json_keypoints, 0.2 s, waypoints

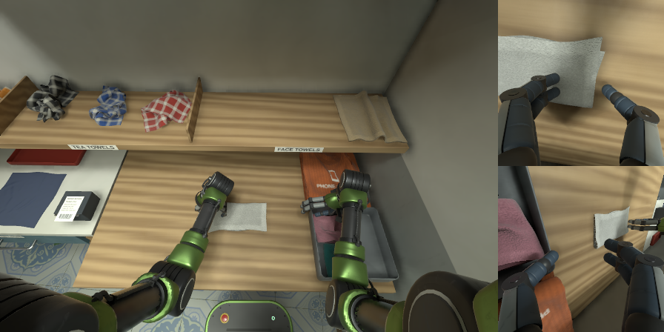R 479 -245 138, 0 63 -78, 1 78 63, 68, tips 0 -43 146, 12 42 147, -12 42 147. L 511 151 56, -1 -8 -100, 1 100 -8, 62, tips 0 40 145, 12 -39 146, -12 -39 146. Base. Head 0 54. Camera 108 -2 968, 58 0 -82, 0 -100 0
{"right": {"points": [478.5, -320.8, 231.2, 478.4, -279.6, 110.2, 479.1, -211.1, 165.5], "thumb": [0.0, -43.1, 145.5], "index": [11.5, 42.1, 146.7], "middle": [-11.5, 42.0, 146.7]}, "left": {"points": [511.5, 160.5, 175.8, 511.0, 191.8, 52.8, 510.5, 109.7, 59.5], "thumb": [0.0, 40.4, 145.2], "index": [11.5, -39.1, 146.3], "middle": [-11.5, -39.2, 146.4]}, "base": [0.0, 0.0, 0.000], "head": [-0.001, 0.951]}

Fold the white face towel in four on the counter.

{"right": {"points": [477.4, -320.4, 231.8, 477.4, -279.4, 110.7, 478.1, -210.7, 166.1], "thumb": [0.0, -42.6, 145.5], "index": [11.5, 41.9, 146.7], "middle": [-11.5, 41.7, 146.6]}, "left": {"points": [513.4, 160.0, 166.2, 512.9, 191.5, 43.2, 512.4, 108.9, 50.0], "thumb": [0.0, 40.6, 145.2], "index": [11.5, -39.4, 146.3], "middle": [-11.5, -39.5, 146.5]}, "head": [0.000, 0.951]}
